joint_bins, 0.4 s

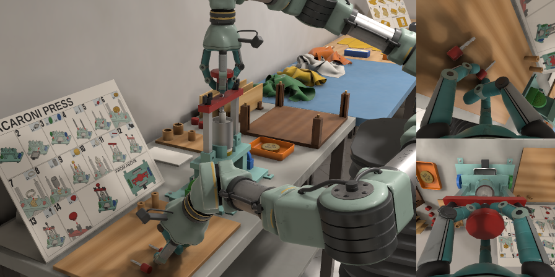R joints 114 -2 -92 54 -114 126 140, 548 46 275, 0 0 -100, 59 81 0, 20, tips 0 -19 146, 16 8 145, -16 8 145. L joints 73 77 -85 110 82 -52 -145, 535 397 31, 58 -19 -79, 75 -25 61, 31, tips 0 -29 102, 18 -11 147, -18 -10 146. Torso joints 277. Base. Camera 102 1189 620, 36 -86 -37, -92 -39 0

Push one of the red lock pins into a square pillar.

128 128 128 128 128 128 128 62 128 128 128 128 128 128 128 128 128 128 128 128 128 128 128 128 48 128 128 128 125 130 129 132 130 129 128 128 128 128
